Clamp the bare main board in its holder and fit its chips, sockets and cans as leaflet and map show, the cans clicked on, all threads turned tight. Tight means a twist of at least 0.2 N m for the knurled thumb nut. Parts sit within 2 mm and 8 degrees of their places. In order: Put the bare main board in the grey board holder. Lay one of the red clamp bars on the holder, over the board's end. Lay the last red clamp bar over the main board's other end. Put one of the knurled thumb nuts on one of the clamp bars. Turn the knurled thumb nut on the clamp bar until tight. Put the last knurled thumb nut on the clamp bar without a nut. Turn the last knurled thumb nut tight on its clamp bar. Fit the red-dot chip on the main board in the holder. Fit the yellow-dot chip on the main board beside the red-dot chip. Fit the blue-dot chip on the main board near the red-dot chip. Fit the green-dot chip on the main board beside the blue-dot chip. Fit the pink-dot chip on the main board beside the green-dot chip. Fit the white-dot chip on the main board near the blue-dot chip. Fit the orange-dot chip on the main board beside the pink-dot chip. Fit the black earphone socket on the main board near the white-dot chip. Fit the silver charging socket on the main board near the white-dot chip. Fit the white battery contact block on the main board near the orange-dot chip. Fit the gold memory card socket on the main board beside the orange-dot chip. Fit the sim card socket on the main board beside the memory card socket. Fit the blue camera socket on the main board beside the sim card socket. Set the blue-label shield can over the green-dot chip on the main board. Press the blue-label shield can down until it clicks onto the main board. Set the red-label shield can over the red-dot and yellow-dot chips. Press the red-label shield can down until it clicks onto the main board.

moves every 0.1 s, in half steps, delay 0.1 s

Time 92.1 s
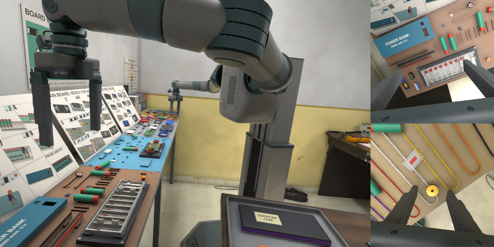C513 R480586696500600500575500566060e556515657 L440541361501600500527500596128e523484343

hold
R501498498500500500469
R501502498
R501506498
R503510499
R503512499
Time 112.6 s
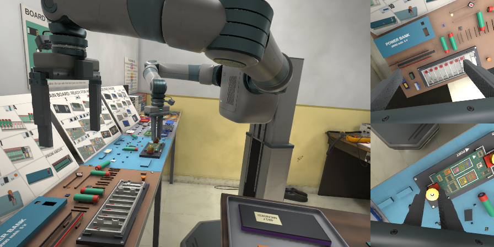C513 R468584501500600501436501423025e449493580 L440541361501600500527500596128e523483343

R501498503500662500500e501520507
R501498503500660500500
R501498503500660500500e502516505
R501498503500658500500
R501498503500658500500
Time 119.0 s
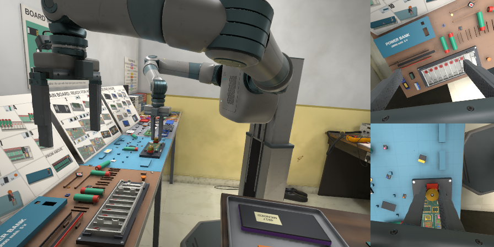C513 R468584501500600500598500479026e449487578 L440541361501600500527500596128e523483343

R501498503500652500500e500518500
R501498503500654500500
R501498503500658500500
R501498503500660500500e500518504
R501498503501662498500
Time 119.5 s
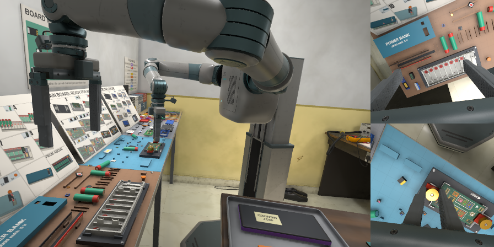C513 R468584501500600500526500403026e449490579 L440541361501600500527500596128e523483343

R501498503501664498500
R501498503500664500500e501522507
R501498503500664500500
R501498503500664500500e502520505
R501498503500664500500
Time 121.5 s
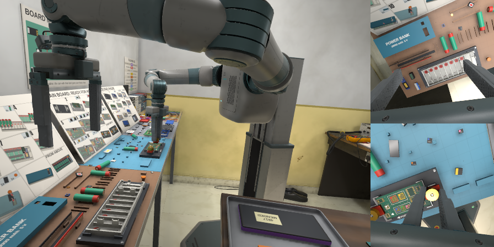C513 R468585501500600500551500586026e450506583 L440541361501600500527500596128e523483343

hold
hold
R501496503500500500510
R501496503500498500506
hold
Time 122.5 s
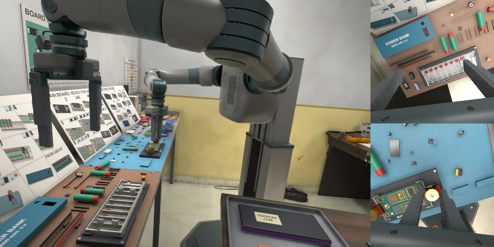C513 R468584501500600500544500590032e450506583 L440542361501600500527500596128e523483343

R504498502500352500500e496478498
R504498502500348500500
R502498501498346499500
R502498501498344499500e498480495
R501498503498344499500
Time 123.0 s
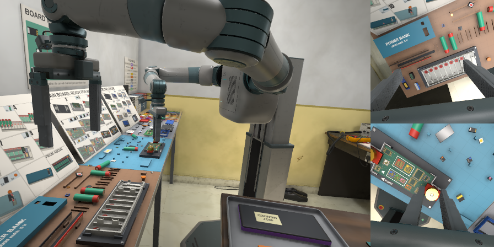C513 R468584501501600500451500587032e450501582 L440541361501600500527500596128e523483343

R501498503500344500500e496474494
R501498503499344502500
R502498501499344502500
R504500502500344500500e497482496
R502498501500342500500
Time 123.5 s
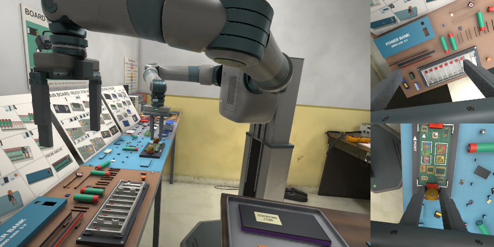C513 R468584501500600500400500502032e449497581 L440541361501600500527500596128e523483343

R501498503500340500500e498476490
R501498503500338500500
R501498503500336500500
R502498501500336500500e498482495
R503500504500336500500
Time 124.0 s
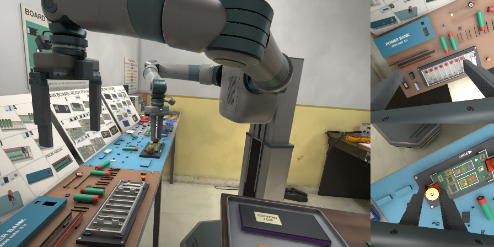C513 R468584501500600500441500419032e449493580 L440541361501600500527500596128e523483343

R502500501500338500500e498480495
R502498501500340500500
R502498501500342500500e499480488
R502498501500342500500
R502498501500344500500e499480493
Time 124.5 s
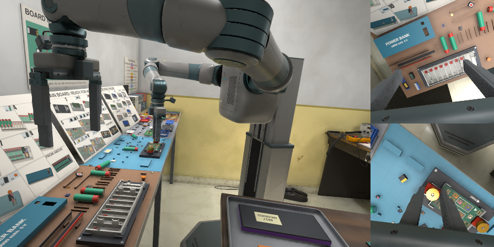C513 R468584501500600500553500415032e449490579 L440541361501600500527500596128e523483343

R501498503500344500500
R501498503499358502500e501482494
R501498503500398500500
hold
R502498501
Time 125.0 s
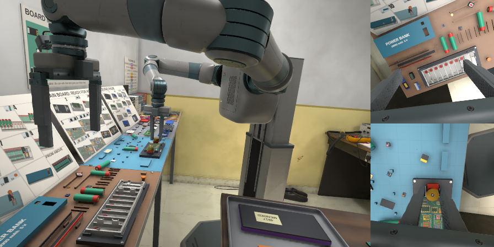C513 R468584501500600500599500489032e449486578 L440542361501600500527500596128e523483343

hold
hold
hold
R501500503499500502489
hold
R501498503
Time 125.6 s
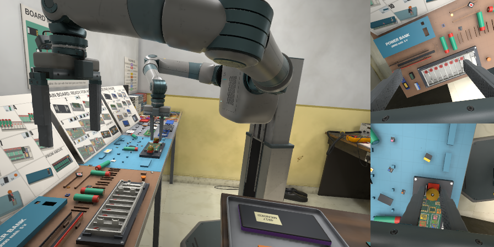C513 R468584501500600500600500495027e449486577 L440541361501600500527500596128e523483343

R501498503500500500491
R501498503500514500500
R501498503500556500500
R501498503500600500500e499510506
R501500503500632500500
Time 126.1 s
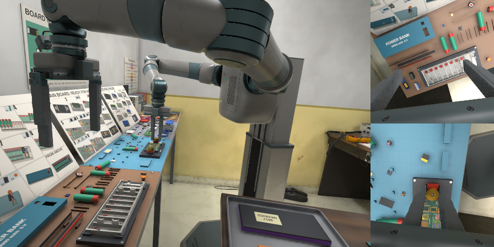C513 R468584501500600500598500482026e449486578 L440541361501600500527500596128e523483343

R501500503500648500500
R501500503500654500500e500522504
R501500503499656502500
R501500503499656502500
R501500503499656502500e500520504
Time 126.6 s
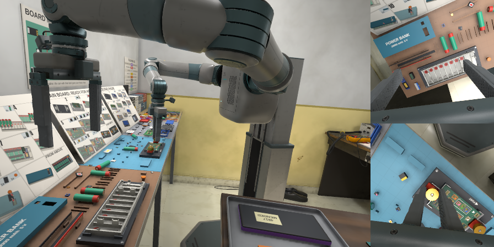C513 R468584501500600500540500408026e449490579 L440542361501600500527500596128e523483343

R501500503500656500500
R501500503500656500500
R501500503500658500500e500518504
R501500503500660500500
R501500503500662500500
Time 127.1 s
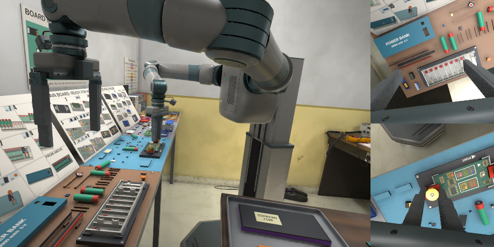C513 R468584501500600501441501419026e449494580 L440541361501600500527500596128e523483343

R501500503499664502500e501522507
R501500503499664502500
R501500503499664502500
R502500501499664502500e502522505
R502500501500664500504
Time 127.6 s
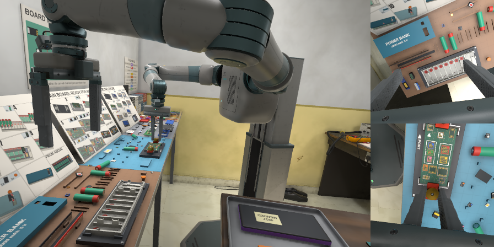C513 R468584501500600501401500515025e449498581 L440541361501600500527500596128e523483343

R499500502500662500500
R499500502499660502500e503520508
R499500502499658502500
R499500502499658502500
R499500502499658502500e504524502
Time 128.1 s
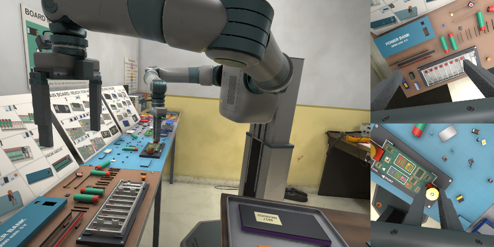C513 R469585501501600500465500594024e450502582 L441541361501600500527500596128e523483343

R499500502500658500500
R498500504500636500500
R498500504502592501500
hold
hold
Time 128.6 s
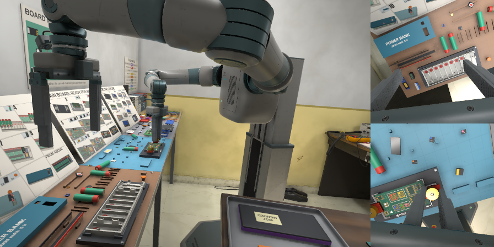C513 R469585501501600499550500586024e450506583 L440541361501600500527500596128e523483343

hold
hold
hold
R501498503500500500500
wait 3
R501498503500500500500
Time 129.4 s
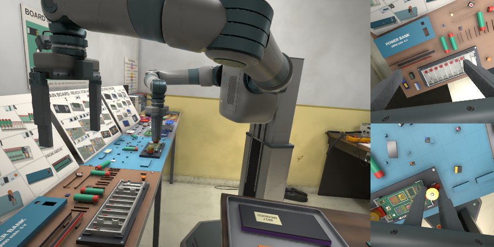C513 R469585501501600500555500584024e450507583 L440541361501600500527500596128e523483343

hold
hold
hold
R501498503500500500500
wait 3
R501498503500500500510
R501498503500500500507
R502500501500496500500
R502500501499462502500
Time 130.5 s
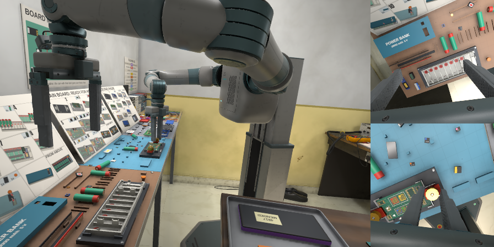C513 R469584501501600500555500583032e450507583 L440541361501600500527500596128e523483343

R501500503499418502500
R500500504499380502500e498480495
R500498504500358500500
R501498503500350500500
R502498501500346500500
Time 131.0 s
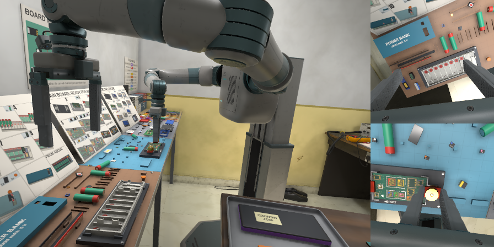C513 R468585501501600500508500600031e450505583 L440541361501600500527500596128e523483343

R502498501500344500500e496480489
R502498501500340500500
R501498503500338500500e496472494
R502498501500336500500
R501498503500336500500
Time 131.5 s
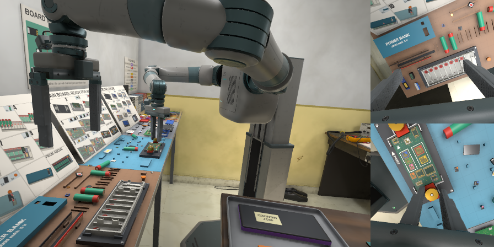C513 R468585501500600501412500547031e450501582 L440541361501600500527500596128e523483343

R502498501500336500500e496480494
R501500503500336500500
R503500504500336500500e499480493
R502498501500336500500
R502498501500336500500e498474495
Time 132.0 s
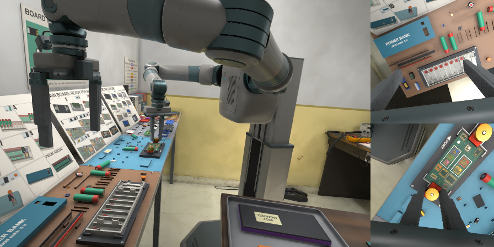C513 R468585501500600501417500444031e449497581 L440542361501600500527500596128e523483343

R502498501501338498500
R502498501501340498500
R503498504500342500500e500480496
R502498501500342500500
R502498501500344500500
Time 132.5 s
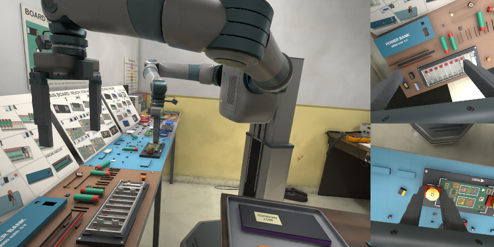C513 R468585501500600500510500400031e449492579 L440541361501600500527500596128e523483343

R502498501500344500500e499478493
R502498501500344500500
R501498503500344500500
R501498503500352500500
R501498503500390500500
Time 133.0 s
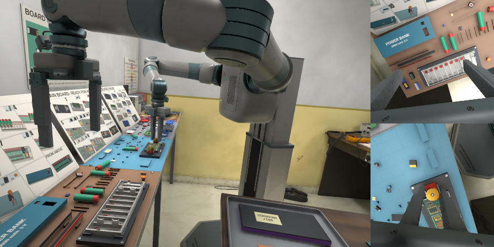C513 R468585501500600500591500458031e449488578 L440542361501600500527500596128e523483343

R502500501500434500500
hold
hold
hold
hold
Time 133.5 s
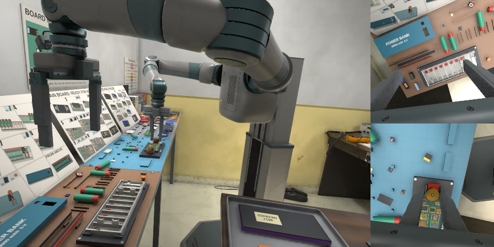C513 R468585501500600500600500495031e449487578 L440541361501600500527500596128e523483343

R503498504499486502500e501496498
R503498504499476502500
R503498504500474500500
hold
hold
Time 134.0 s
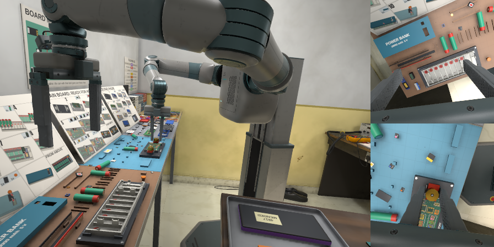C513 R468585501500600500600500504031e449487578 L440541361501600500527500596128e523483343

hold
hold
hold
R502498501499500502469
hold
hold
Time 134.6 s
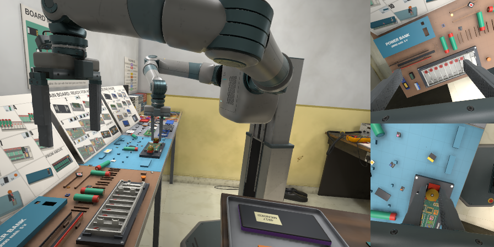C513 R468585501500600500600500508025e449486578 L440541361501600500527500596128e523483343

hold
R501498503500524500500
R501498503500566500500e500506500
R501498503500608500500
R501500503500632500500
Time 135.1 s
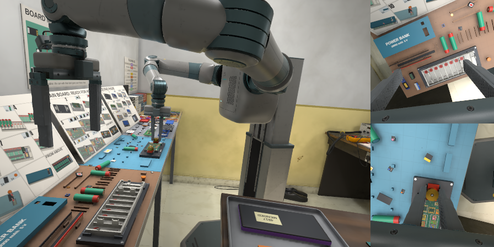C513 R468585501500600500600500491025e449487578 L440541361501600500527500596128e523483343

R501500503500642500500e499516506
R501498503500646500500
R501498503500648500500
R501498503500650500500
R501498503500650500500e500518504
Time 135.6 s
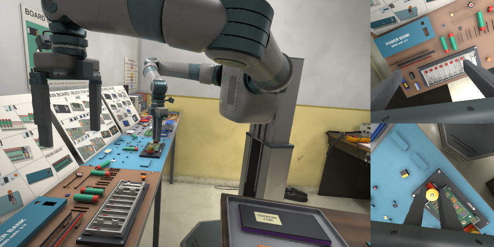C513 R468585501500600500559500419024e449490579 L440541361501600500527500596128e523483343

R501498503500648500500
R501498503500648500500
R501498503500648500500
R501498503500648500500e501518507
R503498504500648500500
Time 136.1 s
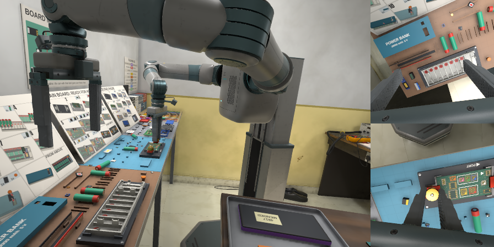C513 R468585501500600500456500410024e449494580 L440541361501600500527500596128e523483343

R503498504500650500500
R503498504500650500500e502520505
R502498505500636500500
R502498505500614500500
R502498505500594500500
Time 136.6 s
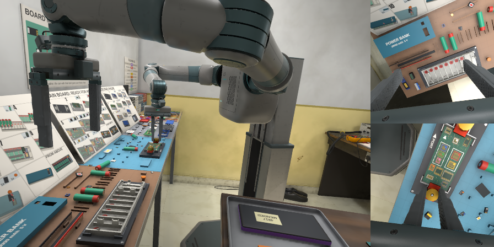C513 R468585501500600500401500485024e449498581 L440542361501600500527500596128e523483343

R503498504500580500500e501510503
R503498504500574500500
R503498504500572500500
R503498504500570500500
R503498504500570500500
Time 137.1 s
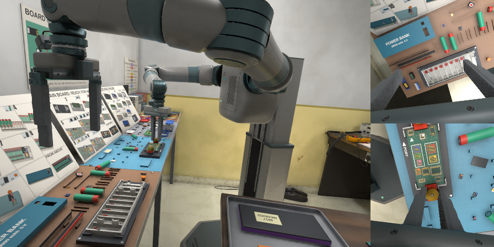C513 R468585501500600500407500538024e450500582 L440541361501600500527500596128e523483343

R503498504500570500500e501508503
R503498504500572500500
R503498504500572500500
R503498504500570500500
R503498504500570500500e501508503
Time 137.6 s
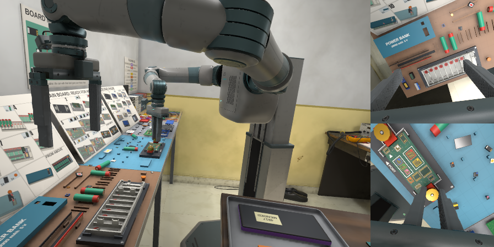C513 R468585501500600500432500573024e450502582 L440541361501600500527500596128e523483343

R503498504500570500500
R503498504500572500500
R503498504500572500500
R503498504500564500500
R501498503500490500500
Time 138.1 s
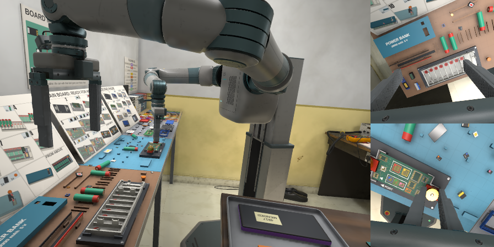C513 R468585501500600500476500597024e450504583 L440542361501600500527500596128e523483343

hold
hold
hold
hold
R503498504500518500500e500500500
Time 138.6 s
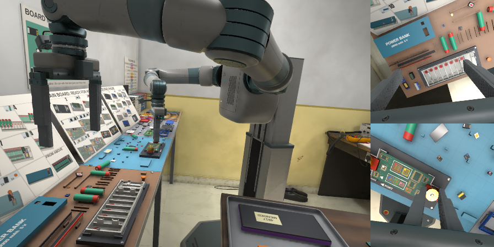C513 R468585501500600500469500595024e450504583 L440541361501600500527500596128e523483343

R503498504500540500500
R503498504500544500500
hold
hold
hold
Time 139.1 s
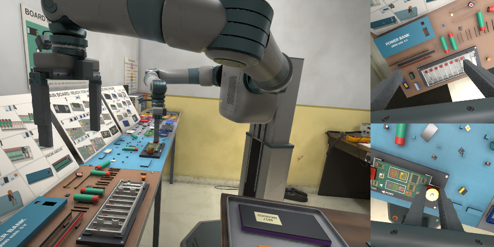C513 R468585501500600500485500599024e450505583 L440541361501600500527500596128e523483343

hold
hold
R501498503500502500510
hold
hold
hold
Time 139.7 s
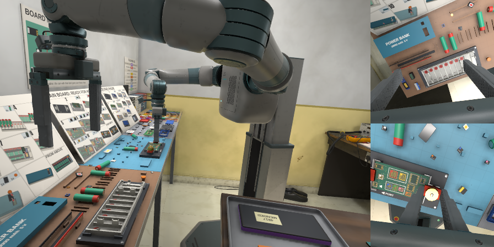C513 R468585501500600500488500599034e450505583 L440541361501600500527500596128e523483343

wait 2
R502490501 L499508511500500500460
R502478501 L495518522499500502460
R500458504499490502500 L491536540499500502460
R495444513499480502500e503454517 L485552555499500502460
R484436537500464500500 L480572575500500500500
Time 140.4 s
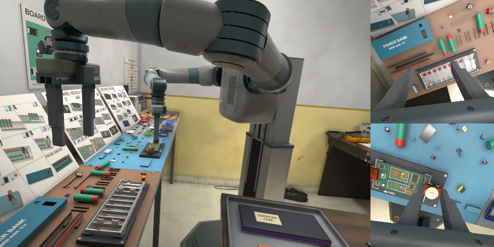C513 R468581501500600500486500599034e450503583 L439545364500600500527500596062e522484343

R466436563500454500500 L475588590
R448450595500448500500 L471598602
R434468621500444500500 L471604606
R425484639500444500500e573488635 L472610605e440548548
R422492646500442500500 L473610598
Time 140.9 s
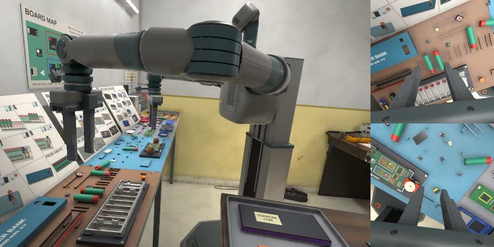C513 R460572515500600500456500590034e456495597 L434563381501600500527500596048e514492349

R419496647500442500500 L479602581
R421498644502442501500 L485590560
R430498630502442501500 L492572534
R441498612502444501500 L495554518
R455498585502450501500 L499538506
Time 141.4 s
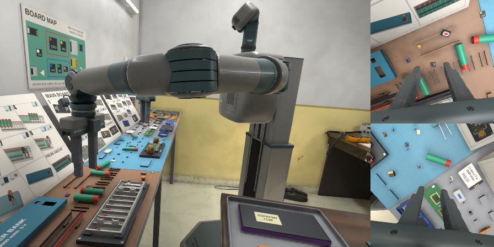C513 R445571540500600499429501570034e471495621 L430580394501600500527500596048e505501356

R466498563502458501500 L501526503
R476498544501472503500e517494515 L502518501
R485498530
L502504501
hold
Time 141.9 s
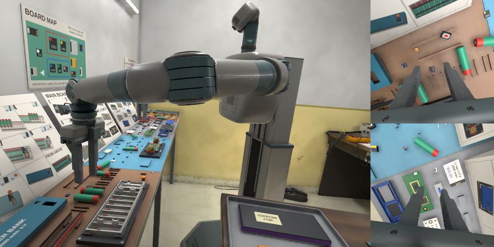C513 R438571553500600499413500549034e478495628 L429586395500600500527500596048e505504357

R501498503
L503498499
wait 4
R502498496 L504498497
L503498495
hold
hold
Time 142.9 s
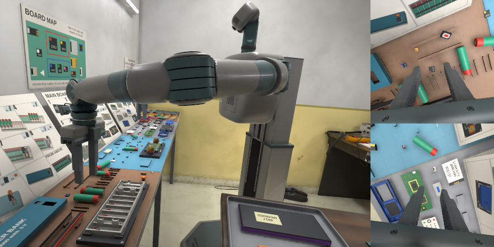C513 R437571554500600500413500549034e478494628 L430586395500600500527500596048e505504356

hold
hold
L503502499500500500471
L504506500
L504510500
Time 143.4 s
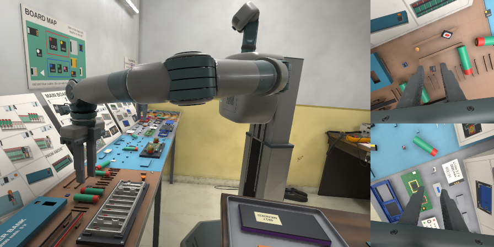C513 R437571554500600500413500549034e478494628 L430586394500600500527500596021e505504356

L504512500
L503514499
R503496499 L503514499
L503514499
L504514500
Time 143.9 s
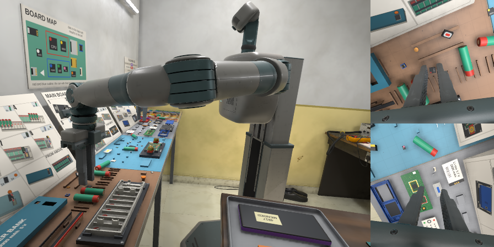C513 R437571554500600500413500549034e478494628 L430589394500600500527500596019e505506356

R503498499 L504514500
L504514500
L503512499
L503508499
L503504499
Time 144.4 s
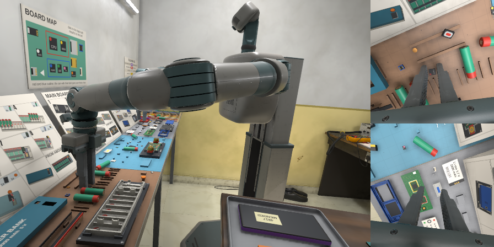C513 R438571554500600500413500549034e478494628 L430592394500600500527500596019e505507357

hold
hold
hold
L503500499500502500481
hold
hold
